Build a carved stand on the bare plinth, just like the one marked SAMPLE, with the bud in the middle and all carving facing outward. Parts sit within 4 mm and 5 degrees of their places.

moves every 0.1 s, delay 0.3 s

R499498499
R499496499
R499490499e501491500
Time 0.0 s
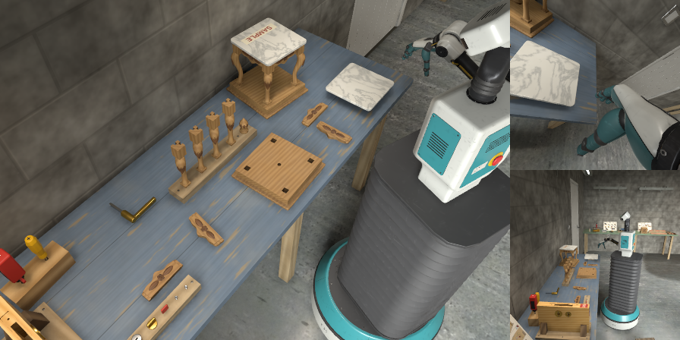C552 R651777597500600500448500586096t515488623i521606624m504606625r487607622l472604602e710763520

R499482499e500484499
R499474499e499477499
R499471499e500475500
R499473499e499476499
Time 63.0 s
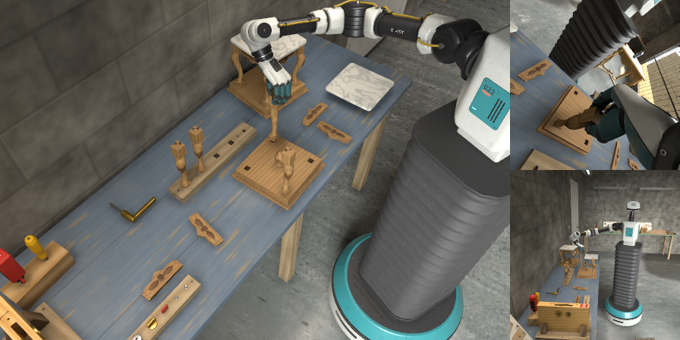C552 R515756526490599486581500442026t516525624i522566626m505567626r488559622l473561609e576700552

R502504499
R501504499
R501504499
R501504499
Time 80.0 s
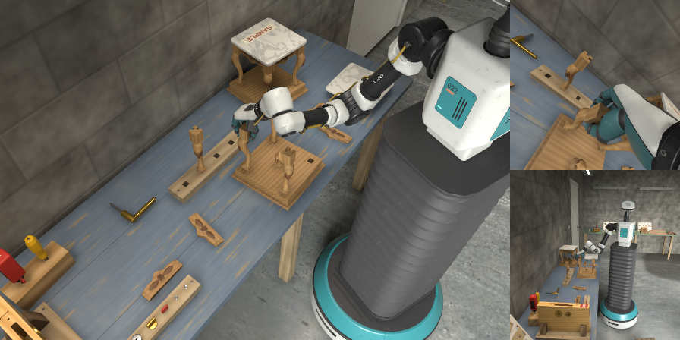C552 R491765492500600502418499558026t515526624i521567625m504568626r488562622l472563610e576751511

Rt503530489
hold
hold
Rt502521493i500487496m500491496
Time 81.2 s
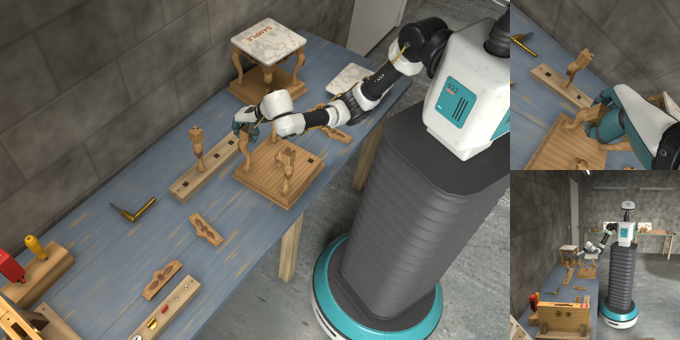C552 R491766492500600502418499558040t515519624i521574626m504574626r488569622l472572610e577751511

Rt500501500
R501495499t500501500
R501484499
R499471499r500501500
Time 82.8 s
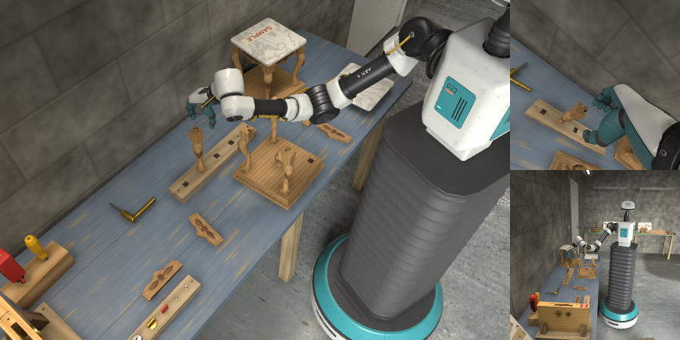C552 R454746491501600501421500561053t515513624i521581626m504581626r487582622l472584609e545732494

hold
hold
hold
hold
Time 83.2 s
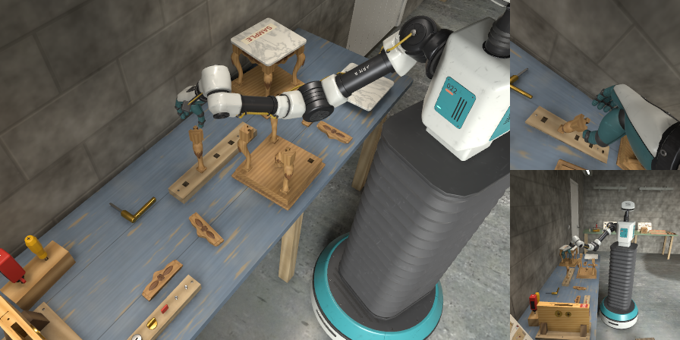C552 R450746492501600500420500560053t515513624i521581626m504581626r487582622l472584609e543729493

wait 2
R502510500
R502522501500500501500i500499500m500499500r500499500l500499500
R502529501
R502529501t500501500r500498500l500498500
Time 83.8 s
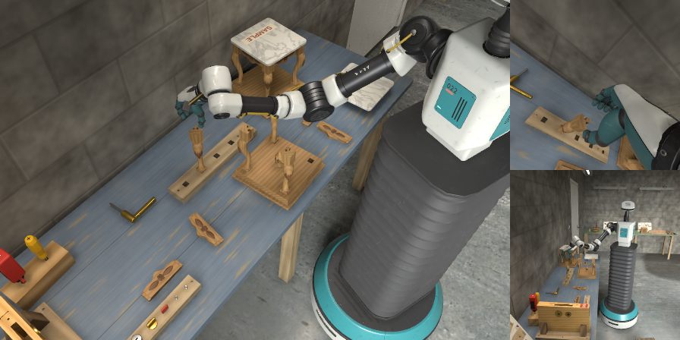C552 R450747492500600500420500561053t515513624i521581626m504581626r487582622l472584609e543729493

R502526500t500506500i500498500m500498500
R502522500t500501500i500499500m500499500
R501512499
hold
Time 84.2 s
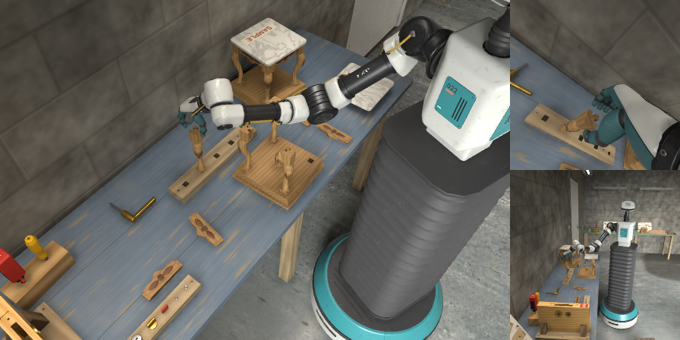C552 R451760492500600500420500560051t515514624i521580626m504580626r487580622l472582609e547733494

Rt500499500
Rt500505500i500495500m500494500r500495500l501494500
hold
Ri500494500m500494500r500494499l500494500
Rt500504500i500494500m500494500r500494499l500495500
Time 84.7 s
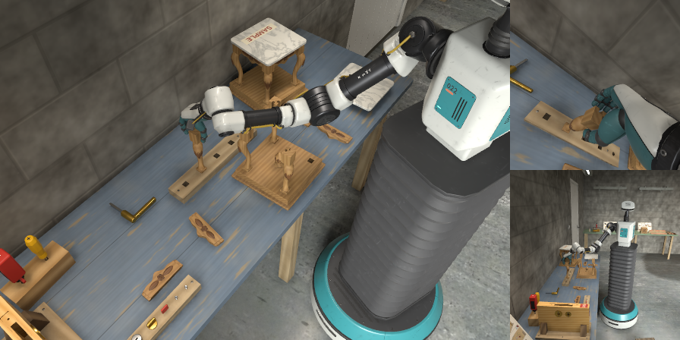C552 R450764492500600500420500561050t515514624i521579626m504579626r487580622l472581609e547734494

Rt500504500i500494500m500494500r500494500l500495500
Rt500504500i500494500m500494500l500495500
Rt500504500i500494500m500494500r500495500l500495500
Rt500505500i500494500m500494500r500495500l500495500
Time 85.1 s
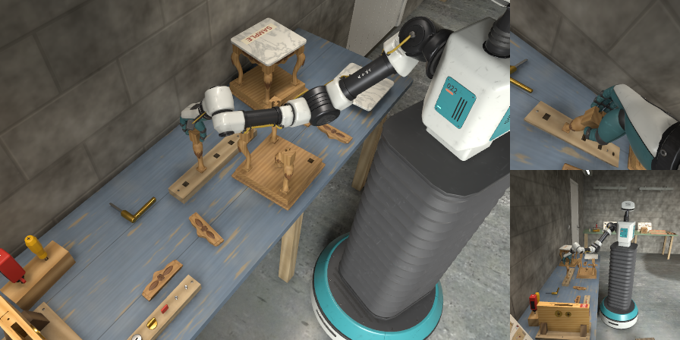C552 R450764492500600500420500561036t515520624i521571626m504571626r487572621l472573609e547734494

Rt500502499i500498499m500499499r500492500l500493500
Rt501514497i500494498m500497498
Rt502527492i499488496m500494497
Rt503534488i499483494m501491496
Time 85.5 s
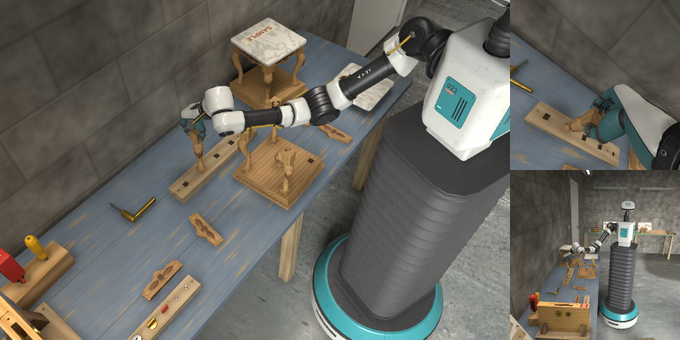C552 R450763492500600500420500561029t515522625i521566626m504566626r487565622l472567609e547734494

Rt503531489m501490496
Rt503531489i499481494m501488496r500499500l500499500
hold
hold
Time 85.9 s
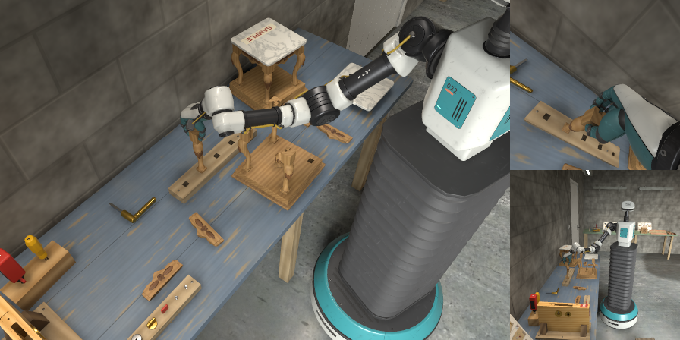C552 R450764492500600500420500561026t515525624i521566625m504567625r487560622l472562609e547734494

hold
hold
hold
R502497500
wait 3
R502485500
R502472500
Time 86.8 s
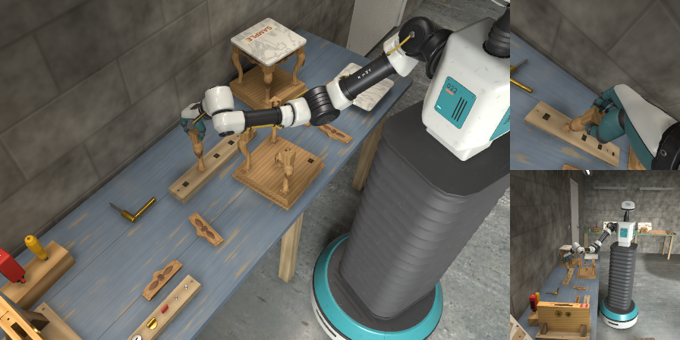C552 R450763492500600500420500561026t515525624i520566626m504567626r488560622l472562609e548734494

R504464498500496501500
R506463495500492503500
R509466493500487504500
R512468492500484505500
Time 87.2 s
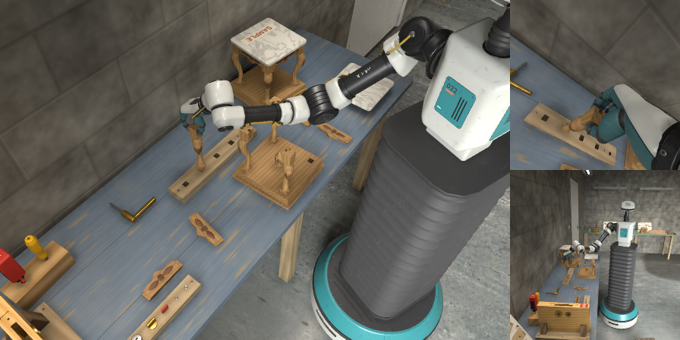C552 R451755492499600500419499559026t515525624i520566626m504567626r488560622l472562609e546733495

R515472491501483506500
R516472489502483506500
R518474488502483506500
R520475487502483505500
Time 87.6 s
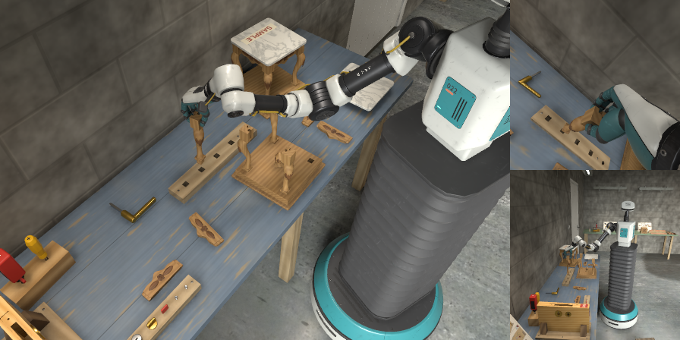C552 R455743489492600500409492541026t515526624i520566626m504567626r488560622l472562609e549735501

R521477488503484505500
R520479488503485505500
R517482490503488504500
R513486492502491503500
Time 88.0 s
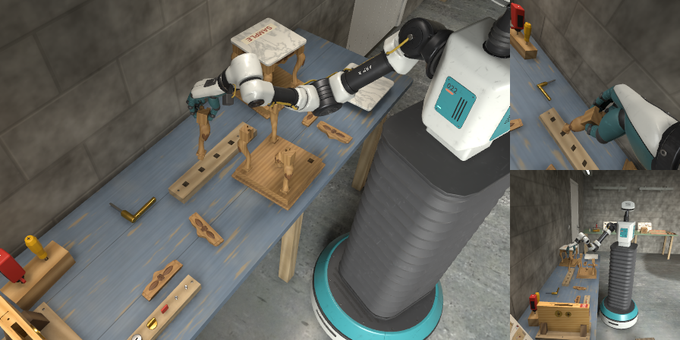C552 R462733484484599501403484518026t515526624i520566626m504567626r488560622l472562609e552737507

R508491495501494501500
hold
R501498499500500500500
hold
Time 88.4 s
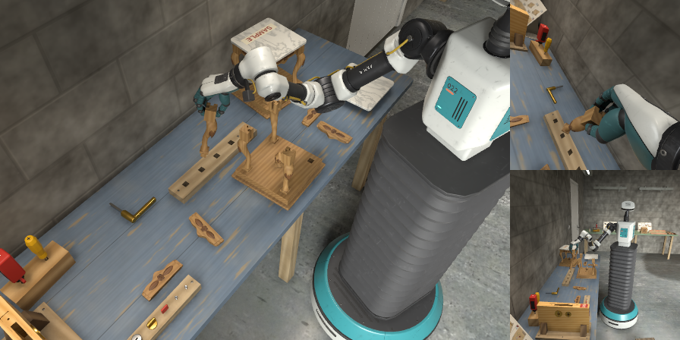C552 R467728481479598501402479504026t515526624i520566626m504567626r488560622l472562609e554737511

R501498499
B499501497
B496503487
B491506472
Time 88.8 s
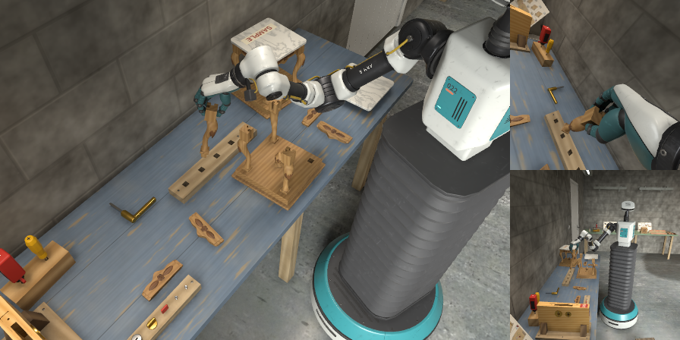C552 R467728481479598501402479504026t515526624i520566626m504567626r488560622l472562609e554737511

B486510458
B482513447
B479515438
B476517430
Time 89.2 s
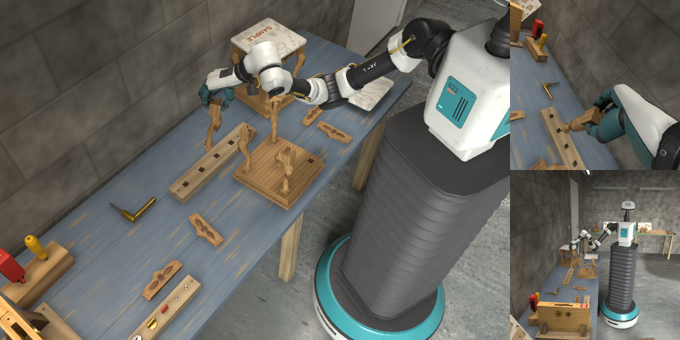C552 R475728497480598503403479514026t515526624i520566626m504567626r488560622l472562609e563737517

B476517428
B476518427
B477517430
B479515438
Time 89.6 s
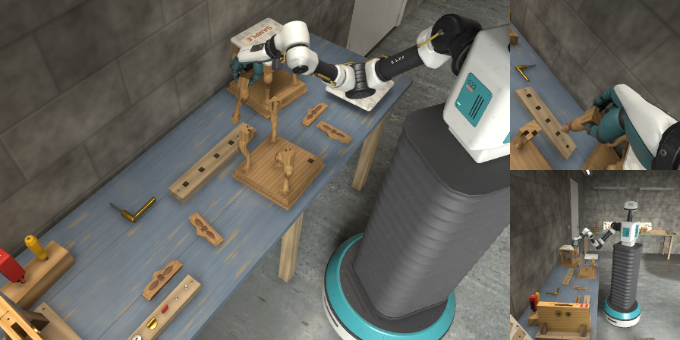C552 R497728524480598507407479531026t515526624i520566626m504567626r488560622l472562609e588737528

B482513445
B486510457
B490507471
B495503486
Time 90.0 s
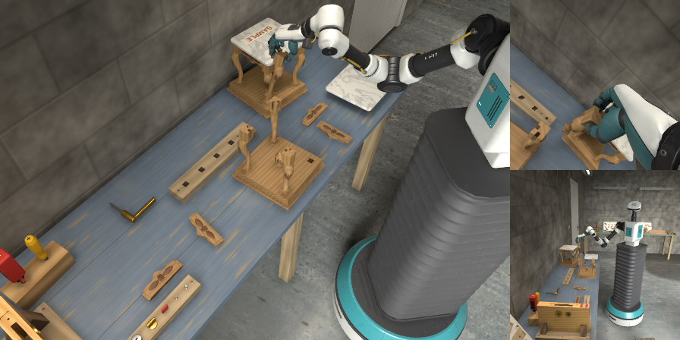C552 R523727548482598511415479548026t515526624i520566626m504567626r488560622l472562609e614737534

hold
hold
hold
hold
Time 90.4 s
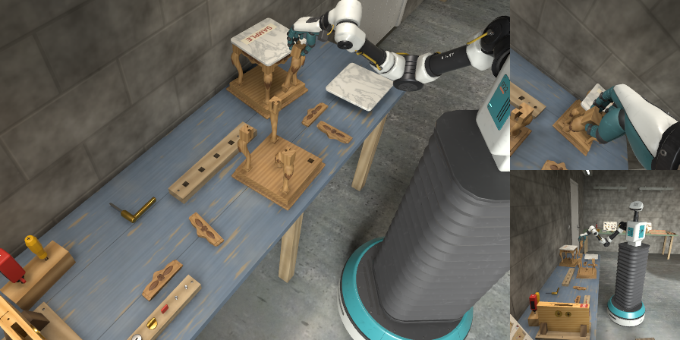C552 R532727553482598512418479553026t515526624i520566626m504567626r488560622l472562609e621737535

hold
hold
hold
hold
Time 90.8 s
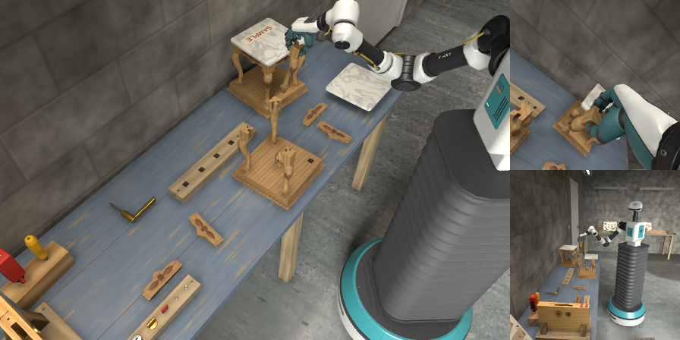C552 R531728553483598512418479553026t515526624i520566626m504567626r488560622l472562609e621737535

R501502493500496498500
R502507486500491495500
R503511479500486493500
R503512476500484493500
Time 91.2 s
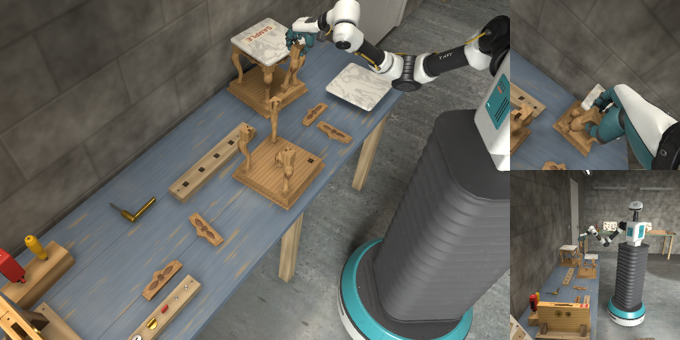C552 R531729552484598511415481550026t515526624i520566626m504567626r488560622l472562609e621737535

R504513475500482492500
R504513476499482492500
R504513476499481493500
R505513476499481494500
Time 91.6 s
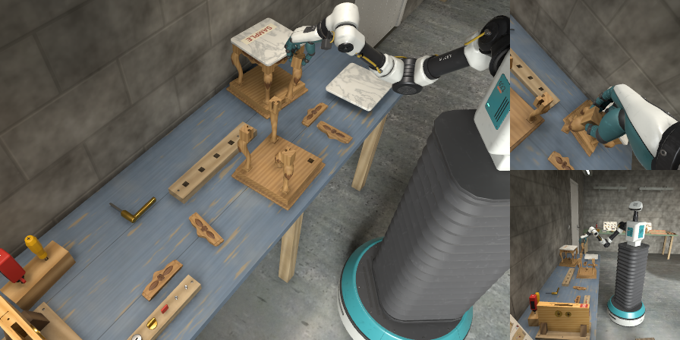C552 R533734544491599509406489532026t515526624i520566626m504567626r488560622l472562609e621739532

R506513476499481494500
R506511476499481495500
R506510475499481496500
R506510475499481496500
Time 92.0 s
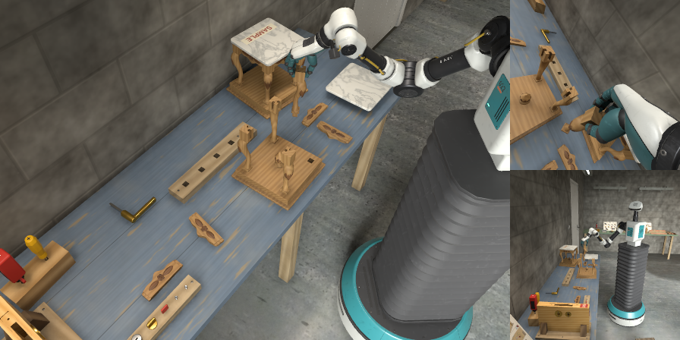C552 R535740535499600507400499506026t515526624i520566626m504567626r488560622l472562609e622741531

R507510476499481497500
R507509476499481497500
R508508476498480498500
R508506476498480498500
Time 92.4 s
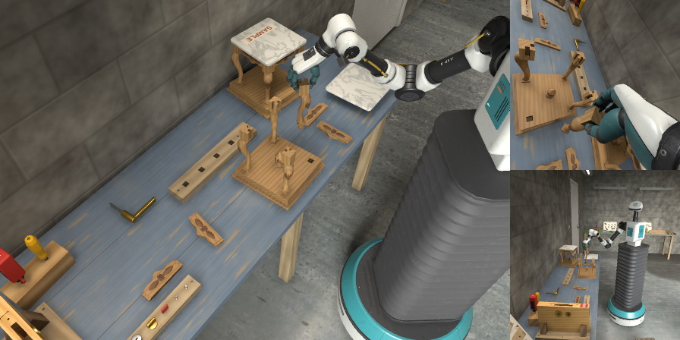C552 R537745525503600506402504479026t515526624i520566626m504567626r488560622l472562609e623742528

R509506477498481499500
R509506476498481500500
R509505477498480501500
R509504477498480501500
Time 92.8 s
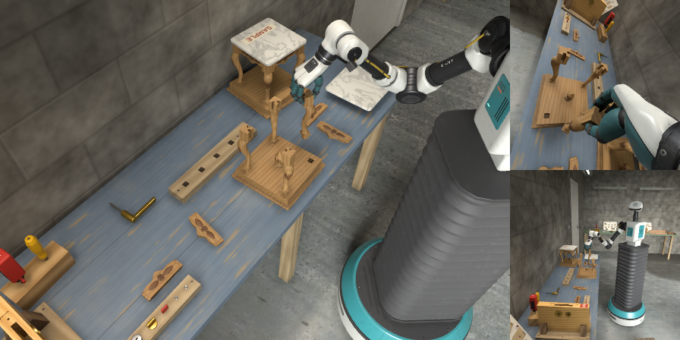C552 R540749516504600505412506452026t515526624i520566626m504567626r488560622l472562609e624744526

R509503477497481501500
R509503478497483501500
R508502482497485501500
R506501486498489501500
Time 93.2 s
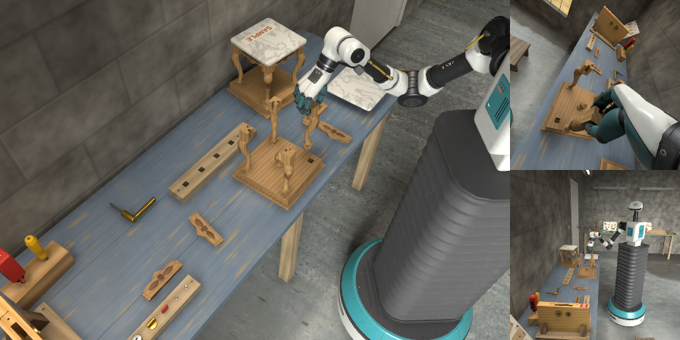C552 R544752506502600503429503430026t515526624i520566626m504567626r488560622l472562609e625745524

R504500492499494501500
hold
hold
R500498499
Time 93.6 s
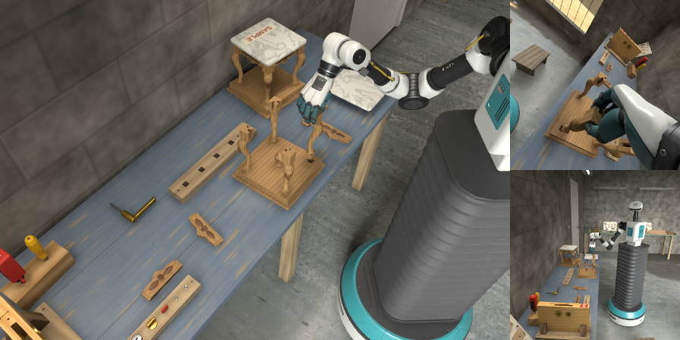C552 R546753501500600500441500419026t515526624i520566626m504567626r488560622l472562609e625746523

Rt502530489i500480493m500488495
hold
hold
hold
hold
